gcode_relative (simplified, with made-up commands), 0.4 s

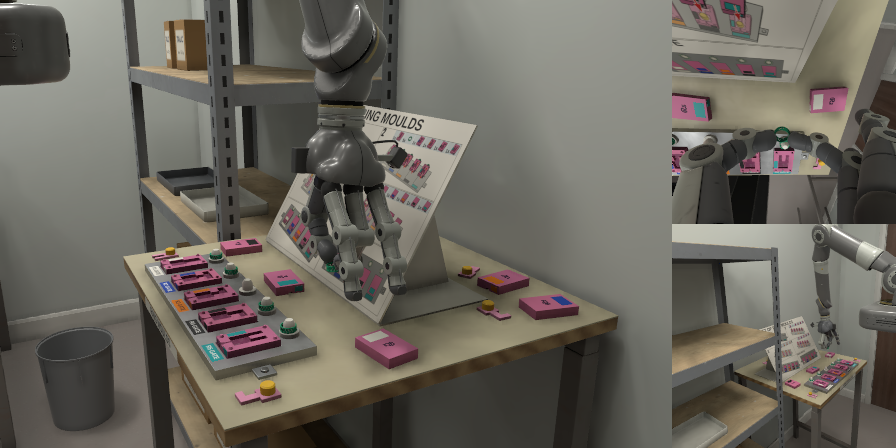R 452 -146 95, -7 -6 -100, 1 -100 6, 13, tips 0 -21 159, 30 100 174, 0 15 161, -30 99 174. Base. Camera 95 -827 376, 45 85 -28, 89 -46 0

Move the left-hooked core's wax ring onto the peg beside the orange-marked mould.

G91 G1 X-47.6 Y98.3 Z-10.8 A-0.9 B0.2 C7.0 S0.0
